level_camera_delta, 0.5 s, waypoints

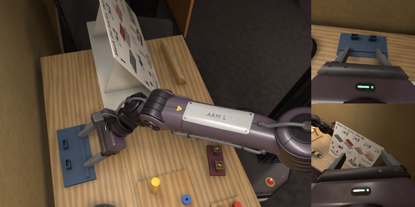R 89 378 792, -76 41 -50, -64 -36 67, 110. L -141 721 294, -70 68 -22, -29 0 96, 80. Base. Camera 1607, 6 85 53, 100 -7 0

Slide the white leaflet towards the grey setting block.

R500500500500500500500 L492499499500499501500 B500500500
